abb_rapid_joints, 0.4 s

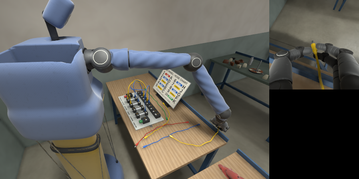R joints -40 91 -73 62 41 -3 -110, 58 -1186 866, 36 -41 -84, -80 -60 -6, 4, tips 0 -16 159, 15 13 162, -15 8 159. Torso joints 924. Base. Camera -723 -418 1847, 82 -2 -57, -4 -100 -2
MoveAbsJ [-40.0,91.1,-72.6,61.8,40.9,-3.2,-110.4], vmax, fine, tool0;
g_MoveTo 4.0;
Set_thumb [0.0,-15.8,159.2];
Set_index [15.2,13.4,161.7];
Set_middle [-15.2,7.9,159.3];
Set_torso [923.5];
Set_base [0.0,0.0,0.0];

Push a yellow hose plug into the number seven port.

MoveAbsJ [-42.2,95.3,-75.6,64.7,44.8,-3.6,-105.4], vmax, fine, tool0;
g_MoveTo 0.7;
Set_thumb [0.0,-14.3,158.2];
Set_index [15.2,9.0,159.6];
Set_middle [-15.2,8.1,159.3];
